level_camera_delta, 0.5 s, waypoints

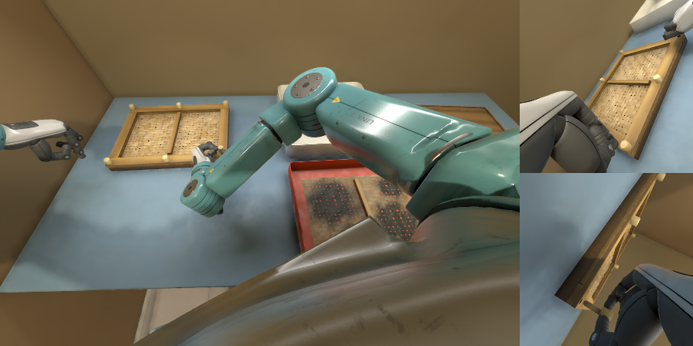R -113 446 376, 48 35 80, -86 4 50, 5, tips 18 32 106, 18 59 108, 6 45 63. L -467 396 311, 4 100 8, -41 8 -91, 0, tips 21 -44 80, 17 -46 124, 6 -44 75. Base. Head -26 57. Camera 513, 0 84 54, 100 0 0

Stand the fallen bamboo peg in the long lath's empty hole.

R501503499500500499495t499502498i501495497m500500500 Lt500500500i499499501m500500500 B500500500
